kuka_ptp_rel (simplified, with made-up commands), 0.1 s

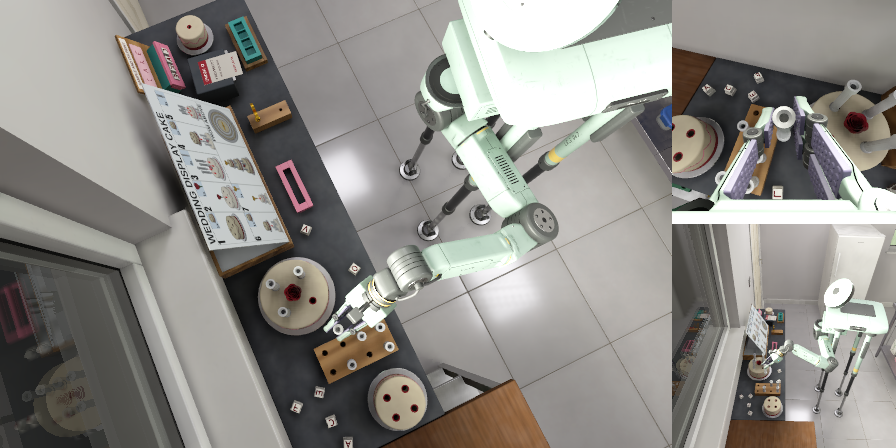R joints -110 87 63 110 102 75 -24, 609 458 225, 64 31 -70, 43 -90 0, 21. Torso joints 618. Base. Camera 610 451 1287, -5 -21 -98, -97 25 0

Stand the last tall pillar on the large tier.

PTP_REL {A1 1.40, A2 0.77, A3 0.25, A4 1.98, A5 0.97, A6 0.57, A7 -3.66}
GRIP(12.1)
